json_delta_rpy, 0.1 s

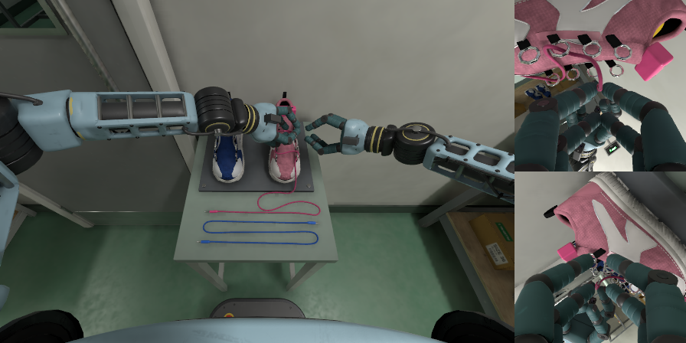R 551 -148 952, 49 80 -35, -57 -1 -82, 12, tips 19 -14 131, 19 14 131, -19 14 131, -19 -14 131. L 536 -83 979, 38 -73 -57, 84 1 55, 3, tips 19 9 132, 19 -10 132, -19 -6 131, -19 7 131. Base. Head 0 55. Camera 141 -1 1371, 56 0 -83, 0 -100 0

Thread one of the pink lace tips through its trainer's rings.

{"right": {"position": {"x": 2.3, "y": -0.7, "z": -3.0}, "rotation": {"roll": -1.9, "pitch": 3.4, "yaw": -1.2}}, "left": {"position": {"x": 0.4, "y": -0.8, "z": -3.3}, "rotation": {"roll": 0.1, "pitch": -0.1, "yaw": 0.0}, "grip": 0.00}}
